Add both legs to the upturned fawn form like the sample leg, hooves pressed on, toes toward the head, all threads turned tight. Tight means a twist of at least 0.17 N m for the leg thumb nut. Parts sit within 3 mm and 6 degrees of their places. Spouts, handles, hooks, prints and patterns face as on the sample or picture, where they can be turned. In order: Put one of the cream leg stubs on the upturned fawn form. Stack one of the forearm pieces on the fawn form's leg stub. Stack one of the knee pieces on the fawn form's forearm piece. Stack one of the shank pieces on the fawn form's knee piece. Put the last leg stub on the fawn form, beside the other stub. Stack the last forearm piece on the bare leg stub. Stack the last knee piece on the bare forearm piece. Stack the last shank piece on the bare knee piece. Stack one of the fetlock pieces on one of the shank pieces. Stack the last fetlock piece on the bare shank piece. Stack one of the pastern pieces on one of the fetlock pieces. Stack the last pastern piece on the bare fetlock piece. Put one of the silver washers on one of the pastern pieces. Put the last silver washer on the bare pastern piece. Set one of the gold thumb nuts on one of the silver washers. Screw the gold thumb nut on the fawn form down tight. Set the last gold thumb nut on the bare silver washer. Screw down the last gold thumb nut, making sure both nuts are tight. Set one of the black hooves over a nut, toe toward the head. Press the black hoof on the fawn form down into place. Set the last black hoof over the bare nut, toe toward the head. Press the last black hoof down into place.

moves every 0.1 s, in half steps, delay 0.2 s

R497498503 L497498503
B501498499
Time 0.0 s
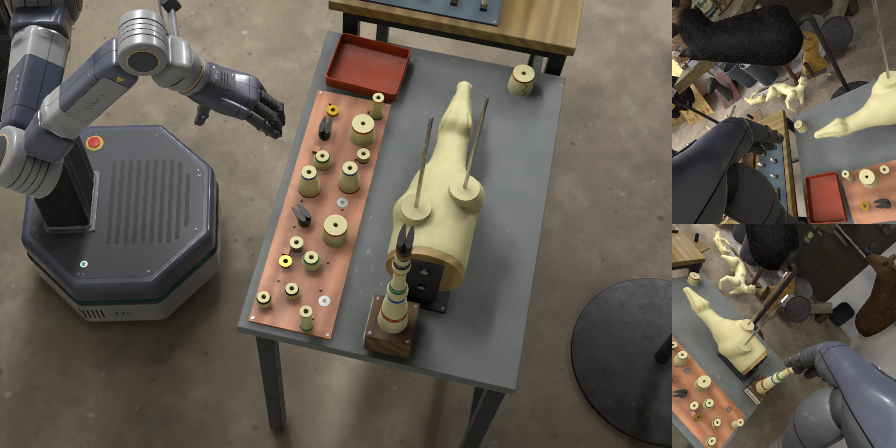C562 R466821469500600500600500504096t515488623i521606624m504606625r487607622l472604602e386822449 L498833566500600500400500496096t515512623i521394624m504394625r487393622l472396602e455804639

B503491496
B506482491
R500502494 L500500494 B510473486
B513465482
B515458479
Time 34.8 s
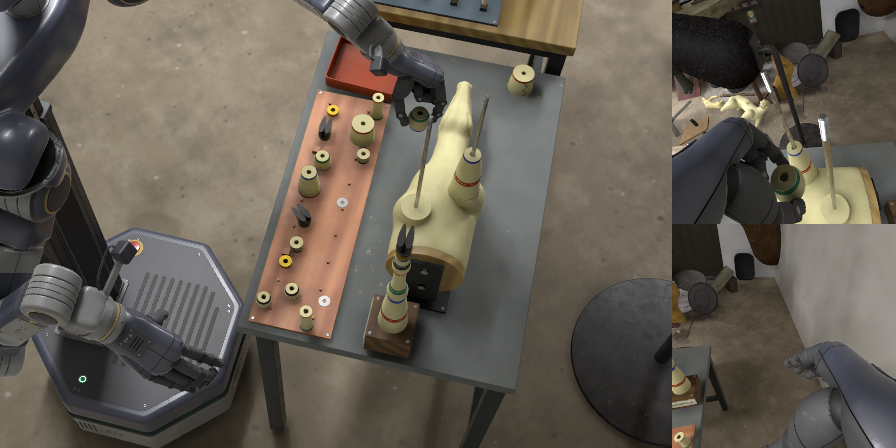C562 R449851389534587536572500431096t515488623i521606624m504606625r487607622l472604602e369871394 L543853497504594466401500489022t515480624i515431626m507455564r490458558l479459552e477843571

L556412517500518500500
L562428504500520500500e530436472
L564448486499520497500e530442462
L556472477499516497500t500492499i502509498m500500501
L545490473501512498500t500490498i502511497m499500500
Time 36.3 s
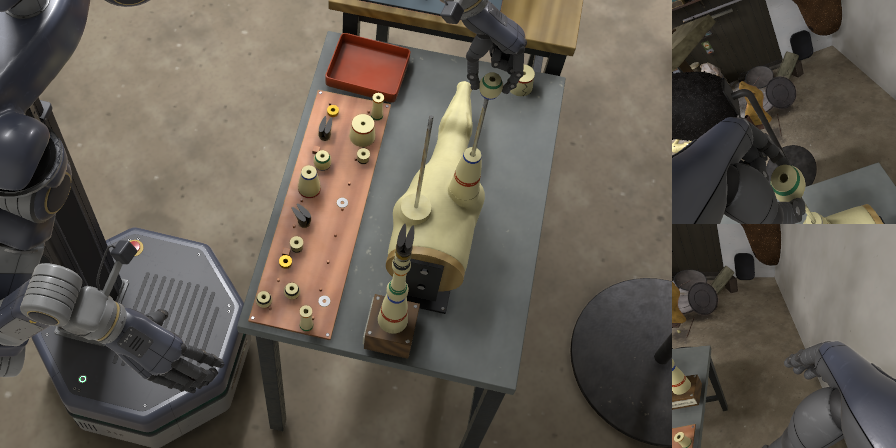C562 R449851389534587536572500431096t515488623i521606624m504606625r487607622l472604602e369871394 L568832494495594466401500514022t515480625i515431626m507455565r490457558l479459552e489822558

hold
L497498501
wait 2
L497500501
L496502501
L496506501
L497508501502500501500
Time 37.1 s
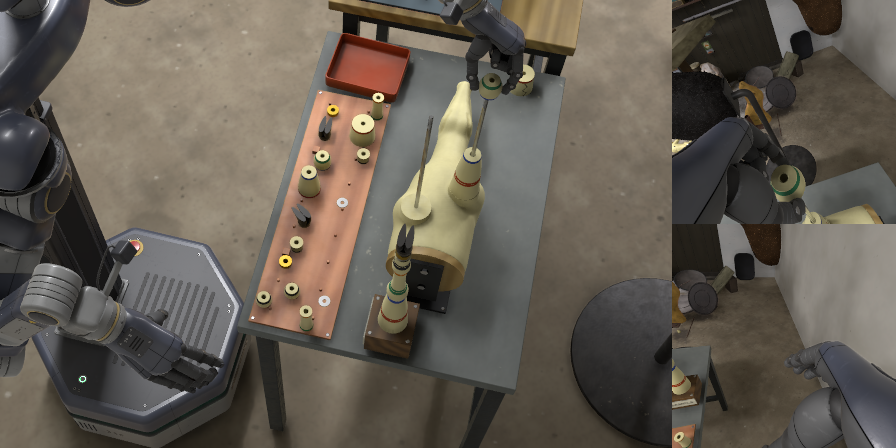C562 R449851389534587536572500431096t515488623i521606624m504606625r487607622l472604602e369871394 L567832494495594466401500514022t515480625i515431626m507455565r490457558l479459552e489822558

L497508501
L497506501
L497506501
L497506501
L497504501
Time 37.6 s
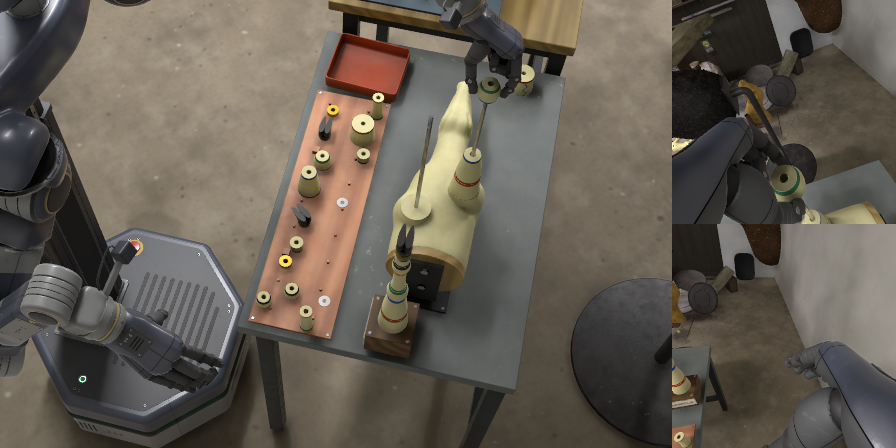C562 R449851389534587536572500431096t515488623i521606624m504606625r487607622l472604602e369871394 L567835494495594467401500514022t515480625i515431626m507455565r490457558l479459552e488823558

hold
hold
L497522501
L497550501
L497574501e488542511
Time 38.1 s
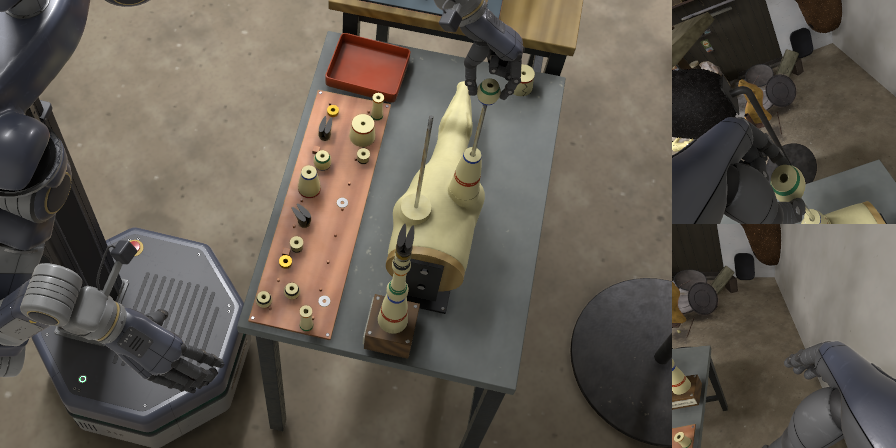C562 R449851389534587536572500431096t515488623i521606624m504606625r487607622l472604602e369871394 L567837494495594467401500514022t515480625i515431626m507455565r490457558l479459552e488825558

L499590504e486548510
L497598503e483554507
L497598503e482554502
L499590504e483546501
L499582502
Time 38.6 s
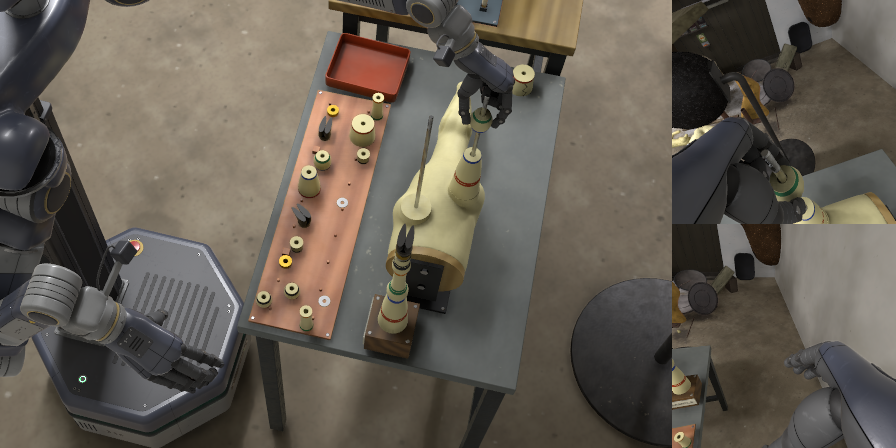C562 R449851389534587536572500431096t515488623i521606624m504606625r487607622l472604602e369871394 L567862494495594467401500514021t515480625i515432625m507455565r490457558l479459552e484839560

L497568501
L497552503
L499532504
L497518501
L497508501t500490498i501508498
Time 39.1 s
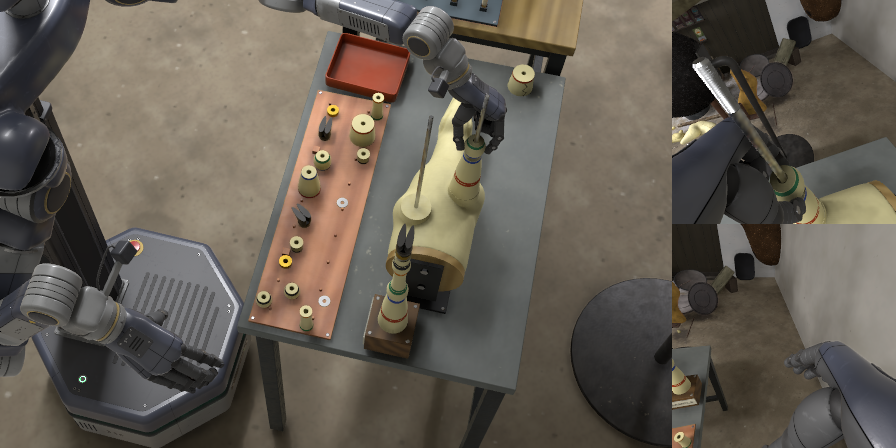C562 R449851389534587536572500431096t515488623i521606624m504606625r487607622l472604602e369871394 L567878494495594467401500514021t516480625i515432625m507455565r490457558l479459552e481846560

Lt500492499i500507499
hold
hold
hold
L499500504t500496499i501504499
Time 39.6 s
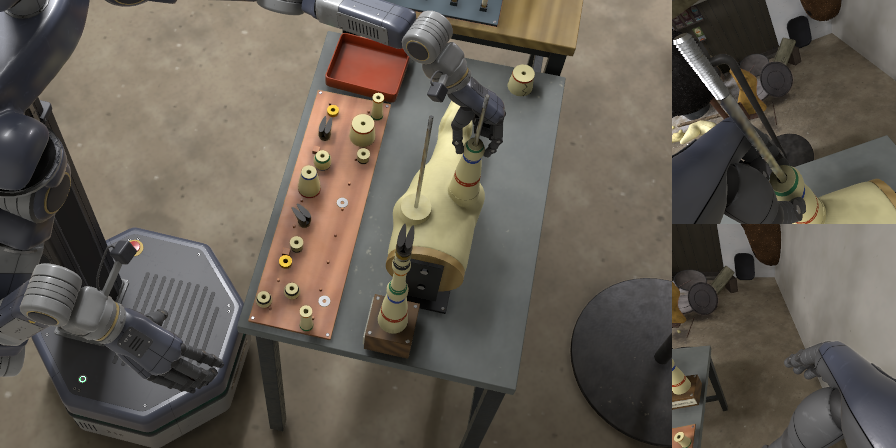C562 R449851389534587536572500431096t515488623i521606624m504606625r487607622l472604602e369871394 L567880494495594467401500514021t516479625i515432626m507455565r490457558l479459552e480848559

L498500506t500501500i500499500
Lt500502500i500498500
L499498510t500503500i500497500
L501496528t499504500i500496500
L500498549t499507500i500491500m500501503r500500502l500501502
L488512572498500499500t499503500i500492500m500501505r500502504l500500503
L476530589496500499500i500495500m500501507r500500504l500501503e457530553
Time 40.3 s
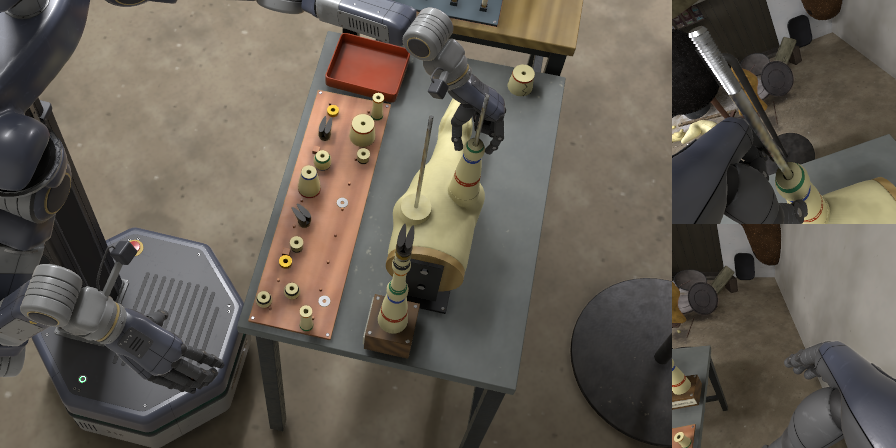C562 R449851389534587536572500431096t515488623i521606624m504606625r487607622l472604602e369871394 L567880498495594467401500514027t516484625i515427626m507455565r490457558l479459552e479848562

L465546592494500500500m500500506r500502505
L457556585493500502500t500499500l500500502
L452560579493502502500m500500502r500501503l500500502
L454558579496502501500r500500502
L453558581496500501500l500500502
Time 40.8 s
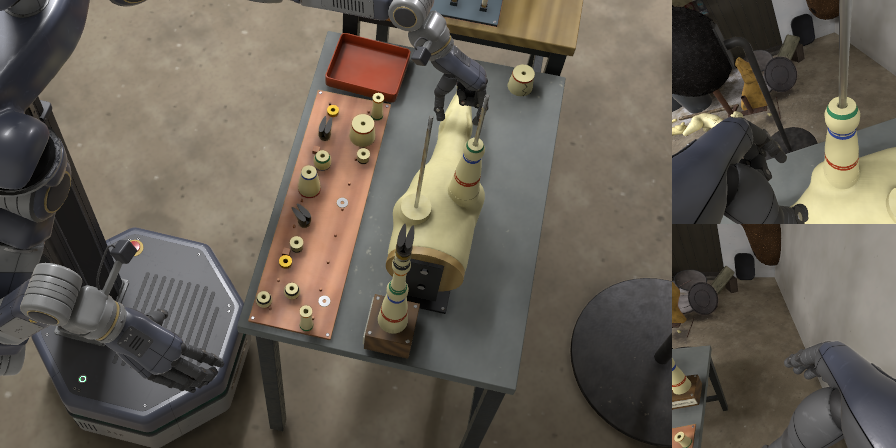C562 R449851390534587536572500431096t515488623i521606624m504606625r487607622l472604602e369871394 L559891521495593463401500514032t515486625i515421626m507456573r490460564l478460556e463860575

L453560581493500502500e439534519
L453560581493500502500e442528516
L453560581495500503500m499500501
L454560579495500503500l501501501
L454558579494500500500
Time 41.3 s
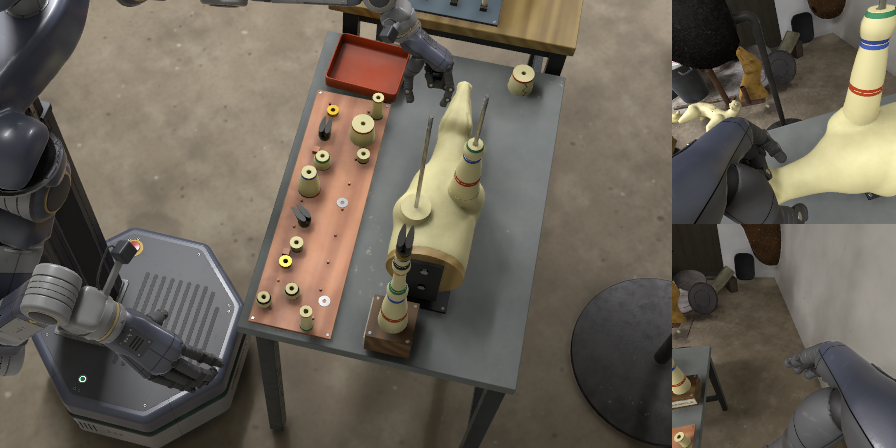C562 R449851390534587536572500431096t515488623i521606624m504606625r487607622l472604602e369871394 L548906541494591458401500514032t515486625i515421626m507457574r490460566l478460559e449868579

L453558581494500500500
L454560579495500503500
L456558574495502503500
L461554565
L471552543498500499500
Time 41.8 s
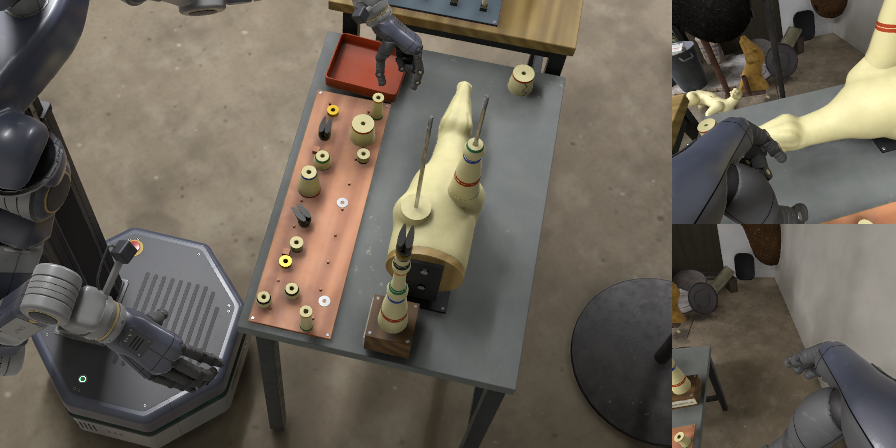C562 R449851390534587536572500431096t515488623i521606624m504606625r487607622l472604602e369871394 L535923562493588453401500514032t515486625i515421626m506457574r490460566l479461559e438874579

L481548519
L490536503e504498499
L496520499500500500500
L496508499
L498502499
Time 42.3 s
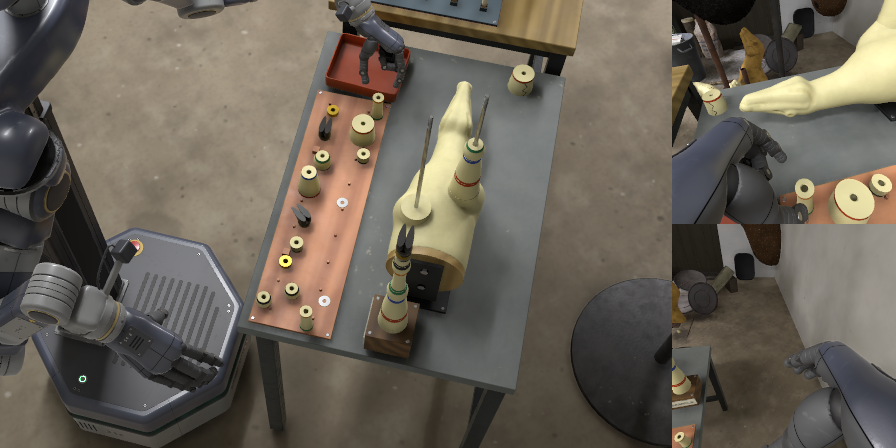C562 R449851390534587536572500431096t515488623i521606624m504606625r487607622l472604602e369871394 L529937572493587450401500514032t515486625i515421626m506457574r490460566l479461559e437874578

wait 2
L498498499
hold
L497508495t500495500i500505500
L497522490
L496534486t500495500i500506500
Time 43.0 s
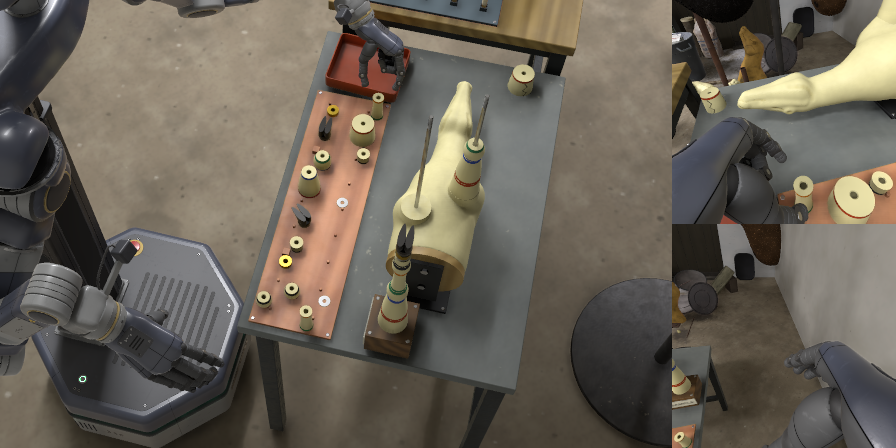C562 R449851390534587536572500431096t515488623i521606624m504606625r487607622l472604602e369871394 L529938572493587450401500514032t515486625i515421626m506457574r490460566l479461559e437874578

L498540482t500495500i500506500
L496534486i500507500
L497522490t500495500i500507500
L497510495t500495500i500507500
Lt499495500i500507500
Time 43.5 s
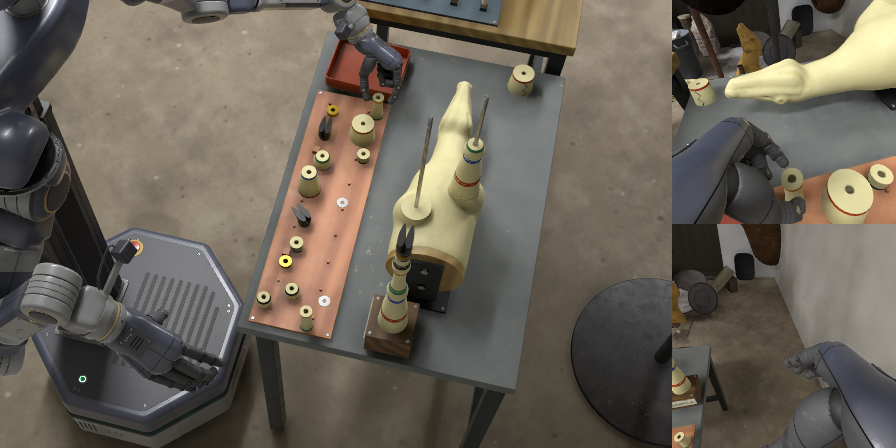C562 R449851390534587536572500431096t515488623i521606624m504606625r487607622l472604602e369871394 L528947568493586450401500514020t516478625i515430626m506457574r490460566l479461559e440875575

Lt499495500i500507500
Lt499495500i500507500
Lt500495500i501507500
Lt501496499i501505498
Lt501491497i502510496m500500498r500500498l500500499
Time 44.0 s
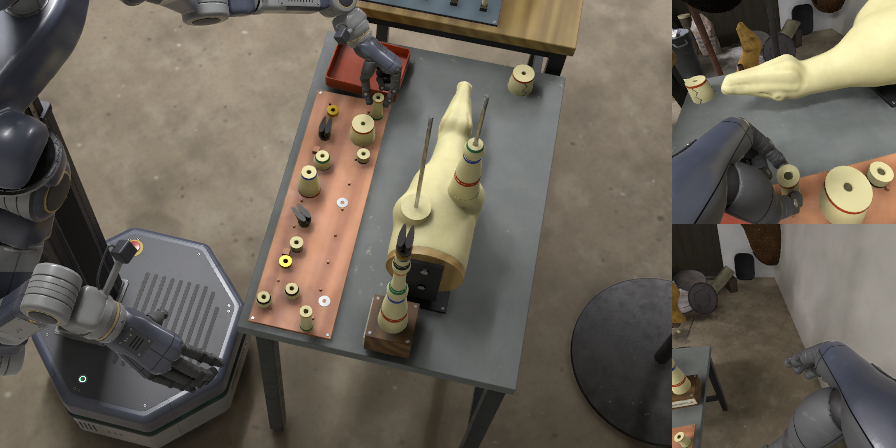C562 R449851390534587536572500431096t515488623i521606624m504606625r487607622l472604602e369871394 L528948568493587450401500514009t515472625i515439626m506457574r490460566l479461559e440875575

Lt501485495i502514494m501500497r500500497l501500497
Lt501484495i502514495
Li502514495m500500497r500500497l501499497
Lm500500497r500500497l501500497
Lm500500497
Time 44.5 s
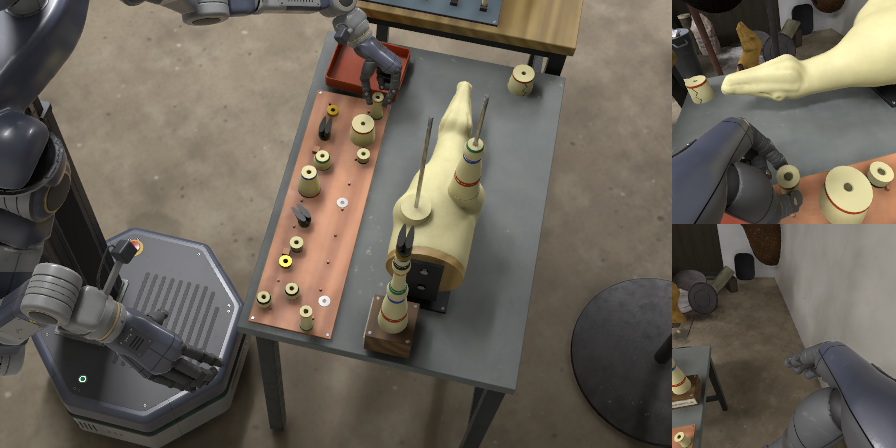C562 R449851390534587536572500431096t515488623i521606624m504606625r487607622l472604602e369871394 L528948568493587450401500514007t515471624i516441625m507456572r490460563l479461557e440875575

Lm500500497r500500497l500500498
hold
L498496499m500500497r500499497l500499498
L498474499
L500448500m500500497l500499498
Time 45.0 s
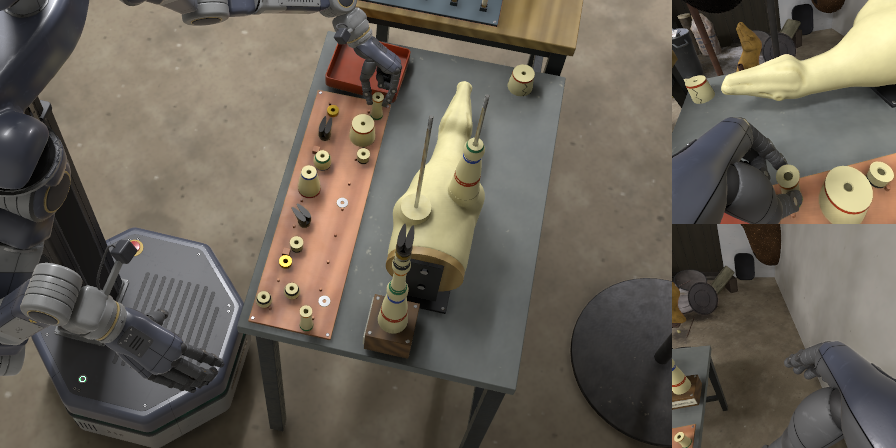C562 R449851390534587536572500431096t515488623i521606624m504606625r487607622l472604602e369871394 L528947568493587450401500514008t515471624i516441625m506456567r490460559l479460553e440875575

L503420492m500500497r499499498
L506402481e477498518
L515400467e489492520
L521404456m500499499r500498499l500499499
L523404451
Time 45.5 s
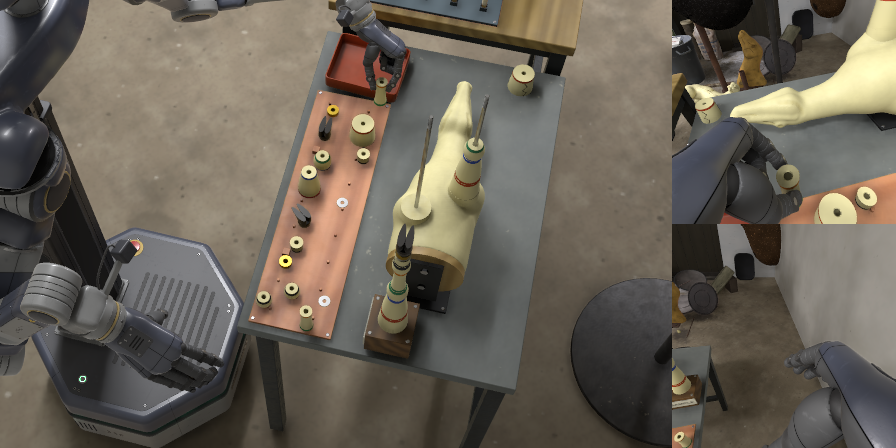C562 R449851390534587536572500431096t515488623i521606624m504606625r487607622l472604602e369871394 L530926564493587451401500514008t515471624i516441625m507456563r490459556l478459551e433875578

L525406451
L526406450
L526406450e534474518
L524406449e540468520
L524406449e545466517
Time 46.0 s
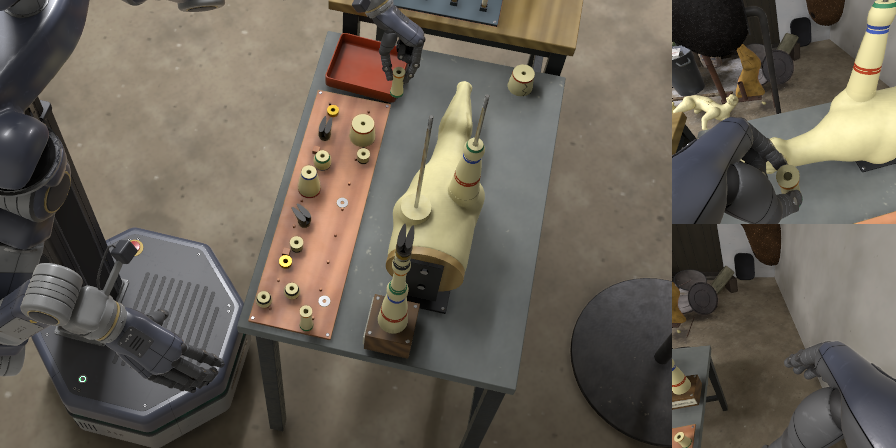C562 R449851390534587536572500431096t515488623i521606624m504606625r487607622l472604602e369871394 L538900550493587451401500514008t515471624i516441625m507455563r490457556l478458550e439871581

L526408450
L526408450
L524406449
L523406451
L525406451e559444501
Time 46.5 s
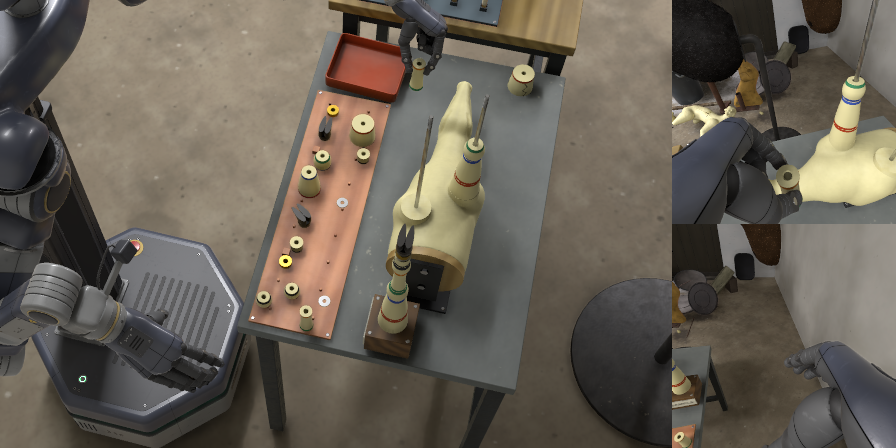C562 R449851390534587536572500431096t515488623i521606624m504606625r487607622l472604602e369871394 L545875536493587451401500514008t515471624i516441625m507455563r490457556l478458550e453861584

L526406450e560438497
L524406449e561438489
L523408451e559436482
L525408451e557434475
L526406450e555430470
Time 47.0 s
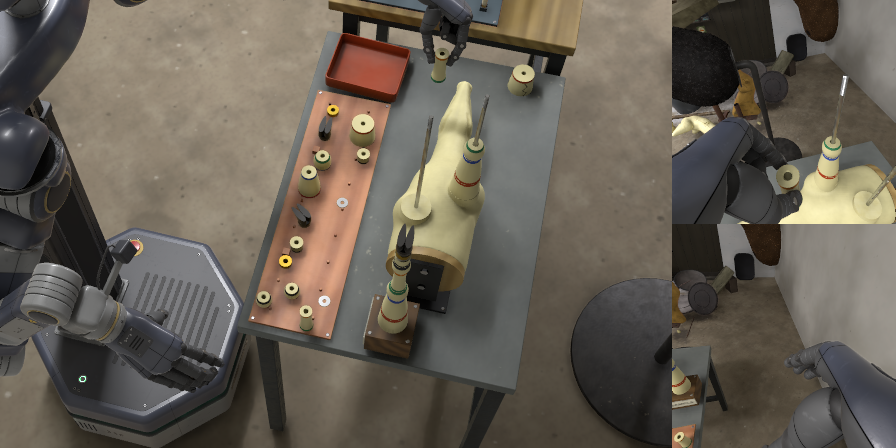C562 R449851390534587536572500431096t515488623i521606624m504606625r487607622l472604602e369871394 L552852523493587451401500514008t515471624i516441625m507455563r490457556l478458550e466848584

L524408447e550430464
L527414446e549430455
L529432438e543438449
L531452434
L529474440
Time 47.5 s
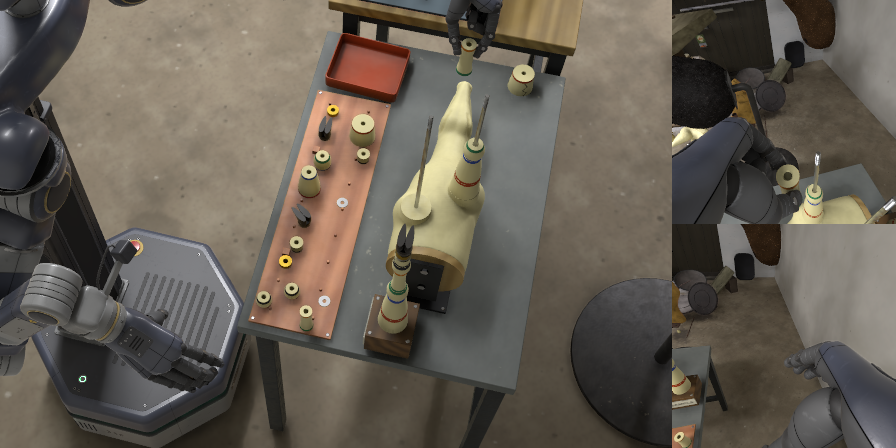C562 R449851390534587536572500431096t515488623i521606624m504606625r487607622l472604602e369871394 L560828509493587451401500514008t515471624i516441625m507455563r490457556l478458550e481828575

L525492451
L515500467
L508500482
L502500494
hold
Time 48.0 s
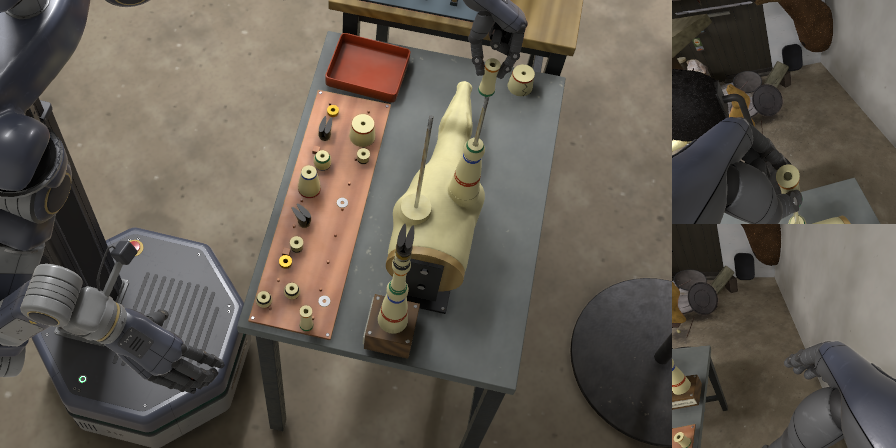C562 R449851389534587536572500431096t515488623i521606624m504606625r487607622l472604602e369871394 L567823494493587451401500514008t515471624i516441625m507455563r490457556l478458550e488820561

hold
hold
L497500501
L497504501
L497506501
L497506501
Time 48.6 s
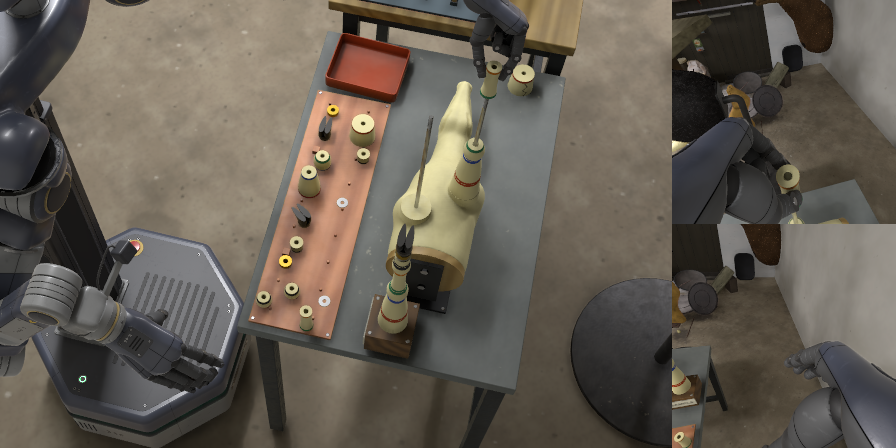C562 R449851389534587536572500431096t515488623i521606624m504606625r487607622l472604602e369871394 L567823494493587450401500514008t515471624i516441625m507455563r490457556l478458550e488820561

L497506501
L497508501
L497508501
L497508501
L497506501
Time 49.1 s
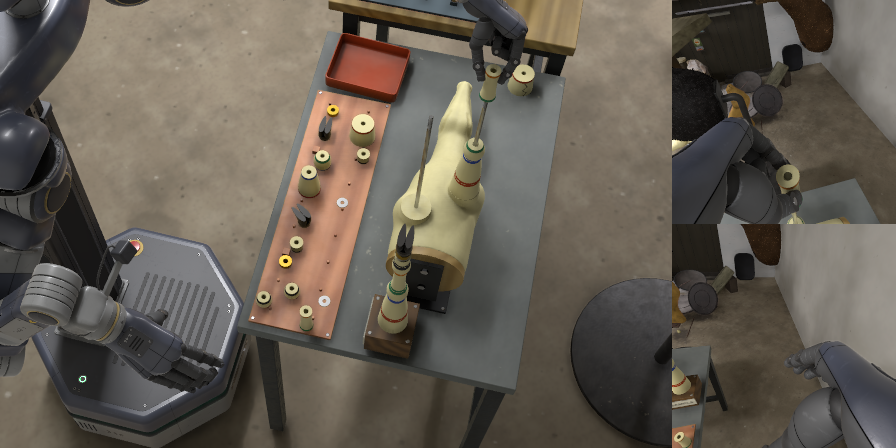C562 R449851389534587536572500431096t515488623i521606624m504606625r487607622l472604602e369871394 L567826494493587450401500514008t515471624i516441625m507455563r490457556l478458550e488821561

L497504501
hold
hold
hold
L497522501
L497552501
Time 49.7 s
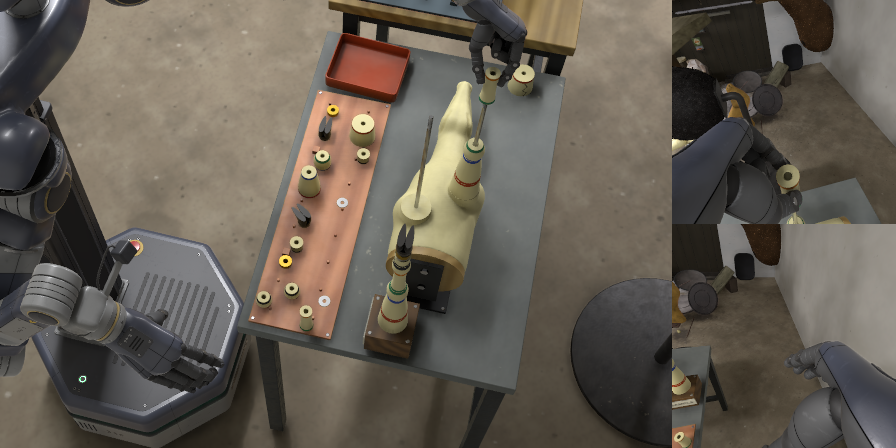C562 R449851389534587536572500431096t515488623i521606624m504606625r487607622l472604602e369871394 L567827494493587450401500514008t515471624i516441625m507455563r490457556l478458550e487822562

L499578502e488544511
L499592502
L497596503
L496590501
L497574501
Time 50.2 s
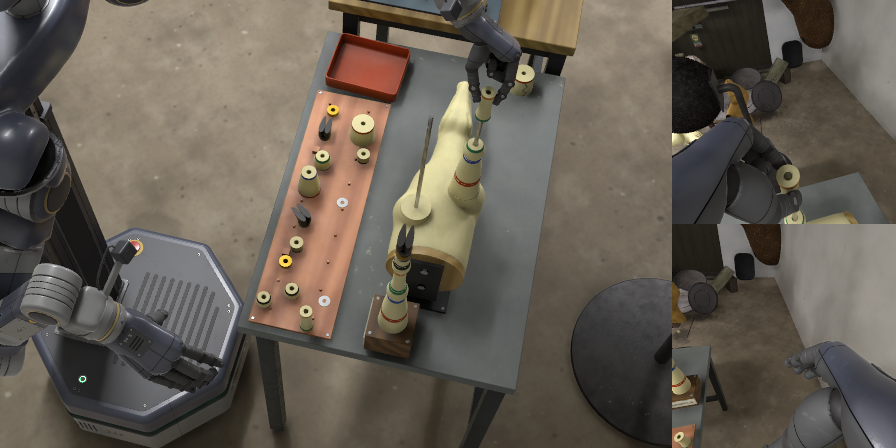C562 R449851389534587536572500431096t515488623i521606624m504606625r487607622l472604602e369871394 L567846494493587450401500514008t515471624i516441625m507455563r490457556l478458550e484835564

L497556501
L497536501e495512503
L497520501e499502502
hold
L497500501
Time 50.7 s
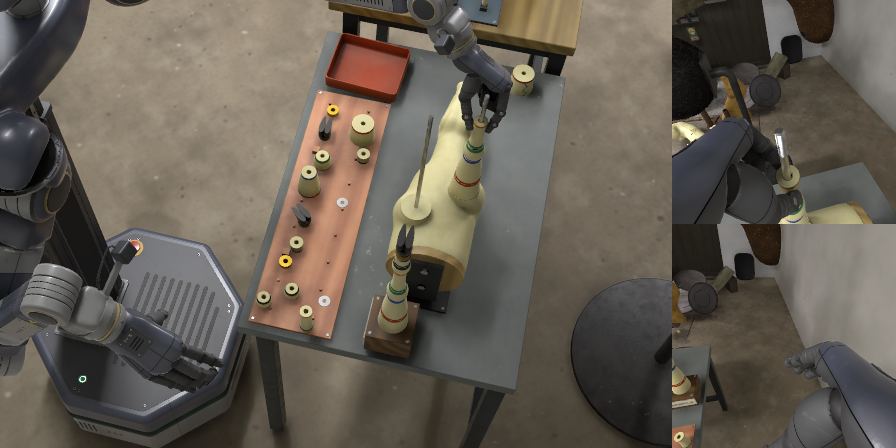C562 R449851389534587536572500431096t515488623i521606624m504606625r487607622l472604602e369871394 L567862494493587451401500514008t515471624i516441625m507455563r490457556l478458550e481842564

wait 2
Lt501492498i501507498
L499498504t501500500i500501500
Lt500502500i500499500
L499500508t500503500i500497500
L500498525t500503500i500496500
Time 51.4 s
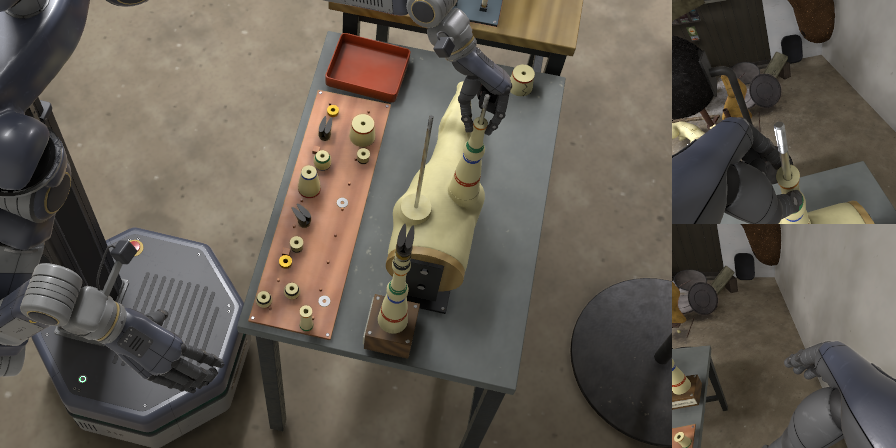C562 R449851389534587536572500431096t515488623i521606624m504606625r487607622l472604602e369871394 L567863495493587450401500514010t516472624i515440626m507455563r490457556l478458550e481842564

L499500546t500507500i500490500m500500502r500501502l500501501
L486518565500498500500t500514500i500483500m500503504r500504503l501502505
L472542577501496498500t500521500i500477500m500500505r500501505l500501504
L459562573500496500500t500515500m500500506r500501504l501502504
L451570564500496500500m500500506r500499505l500501504e438554538
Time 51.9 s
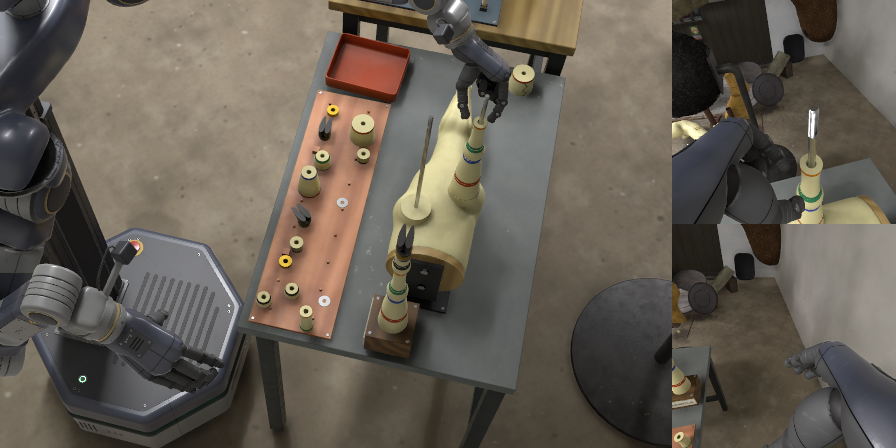C562 R449851389534587536572500431096t515488623i521606624m504606625r487607622l472604602e369871394 L566866506494587451401500513027t515483625i516426626m507457566r490459558l478460553e475848571

L447574558500496500500m500500506r500501505l501501504
L447576556500496500500l500500503
L447576556499494502500r500500502
L449576557r500500501l500500501
L449576557500496500500r500500501e429544505
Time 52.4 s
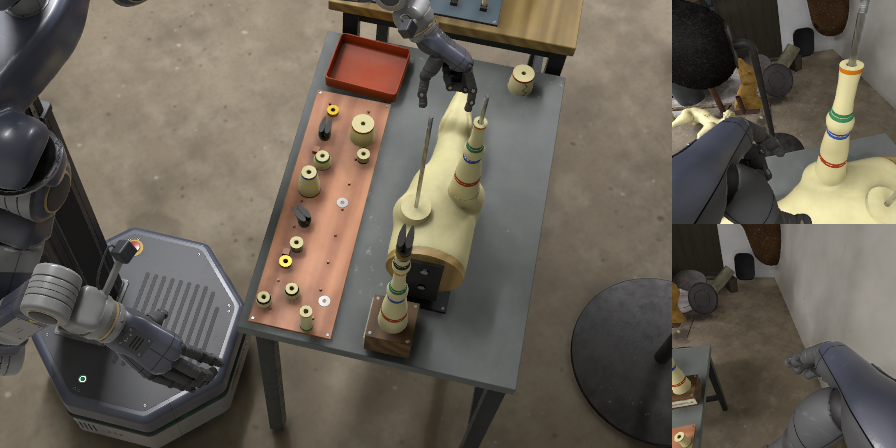C562 R449851390534587536572500431096t515488623i521606624m504606625r487607622l472604602e369871394 L553886523496587450400501508046t515495624i516412626m507456574r490460565l478461559e455864579

L447576556502494501500e428540501
L447574558502494501500e429538491
L449574557500496500500e432534483
L449576557500496500500e437532479
L449576559499496502500e443528476
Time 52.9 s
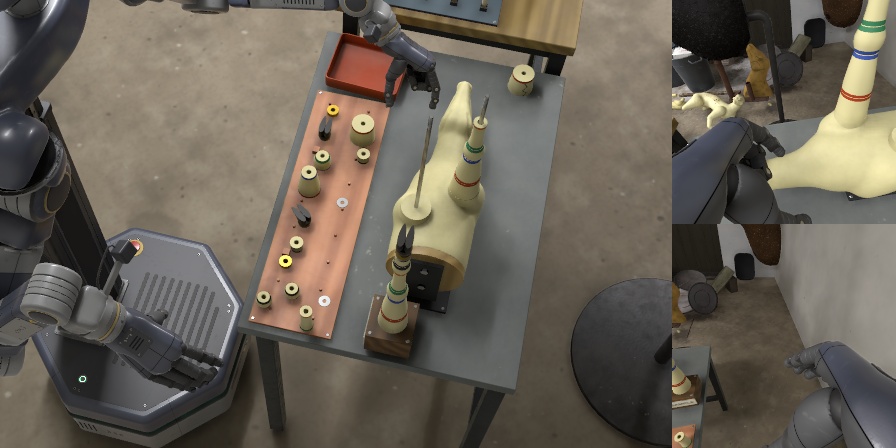C562 R449851390534587536572500431096t515488623i521606624m504606625r487607622l472604602e369871394 L540905537498587450400500504046t515495625i516412626m507456574r490460566l478461559e439874578

L447576556499496502500e448524474
L450574555500494500500e454520474
L453570552
L457566545502496501500
L470560526
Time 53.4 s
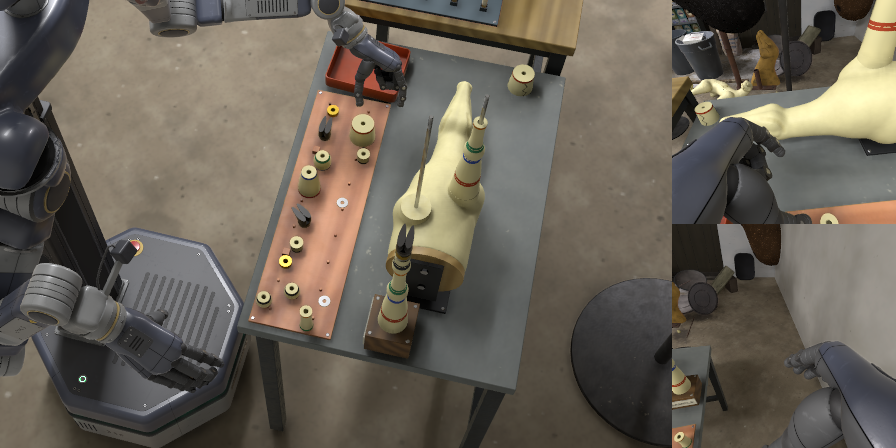C562 R449851390534587536572500431096t515488623i521606624m504606625r487607622l472604602e369871394 L525928554501586450400500498046t515495625i516412626m507456574r490460566l478461559e421882570

L484552509
L493536502
L497522497
hold
hold
